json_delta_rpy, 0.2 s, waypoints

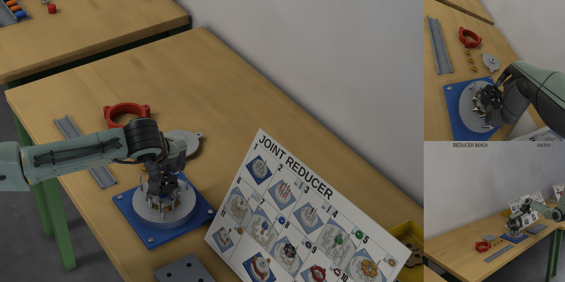R 553 198 915, -1 -1 -100, 37 93 -1, 38, tips 20 17 138, 20 94 139, 8 54 76, -13 51 67. Base. Camera 616 -888 1975, 4 75 -66, 100 -5 0

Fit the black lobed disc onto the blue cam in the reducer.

{"arm": {"position": {"x": -0.1, "y": 0.3, "z": -7.3}, "rotation": {"roll": -0.1, "pitch": -0.3, "yaw": 0.8}, "grip": 0.20, "thumb": {"thumb_x": 1.9, "thumb_y": 20.5, "thumb_z": -5.0}, "index": {"index_x": 3.1, "index_y": -19.2, "index_z": -5.3}, "middle": {"middle_x": 0.0, "middle_y": 0.0, "middle_z": -0.1}, "ring": {"ring_x": 0.0, "ring_y": 0.0, "ring_z": -0.1}}}
